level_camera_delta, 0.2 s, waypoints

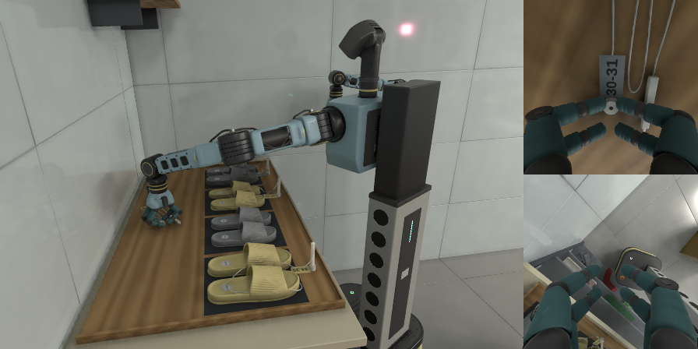R 335 398 1626, 0 100 0, 85 1 -53, 27, tips 18 -21 131, 19 22 131, -19 21 131, -19 -21 131. L -356 590 1046, -1 100 0, 76 1 65, 10, tips 19 13 109, 19 -13 109, -19 -13 109, -19 13 109. Base. Camera 599, -1 37 93, 100 3 0

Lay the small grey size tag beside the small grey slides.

R500500500500500500499t500499500i500500500m500501500r500499500 L510500489500500500499t500500500i500500500m500500501r500500500
